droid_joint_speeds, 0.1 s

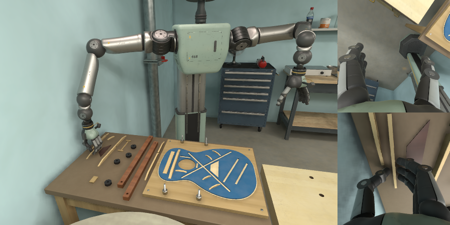R joints 55 94 -116 83 -30 8 18, 197 -676 18, 0 0 -100, 41 91 0, 14, tips 0 -17 144, 23 15 146, 0 15 146, -23 16 147. L joints 134 81 -137 126 -84 3 -137, 371 413 276, -1 1 -100, 0 -100 -1, 126, tips 0 76 145, 23 -74 147, 0 -74 147, -23 -74 147. Torso joints 926. Base. Camera 1226 -391 670, -90 15 -41, 17 98 -3

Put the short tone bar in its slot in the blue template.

[0.00, 0.00, 0.00, 0.00, 0.00, 0.00, 0.00, 0.92, 0.000, 0.022, 0.004, 0.000, -0.021, 0.005, 0.000, -0.021, 0.005, 0.000, -0.025, 0.000, 0.00, 0.00, 0.00, 0.00, 0.00, 0.00, 0.00, 0.00, 0.000, 0.000, 0.000, 0.000, 0.000, 0.000, 0.000, 0.000, 0.000, 0.000, 0.000, 0.000, 0.000, 0.000, 0.000, 0.00]
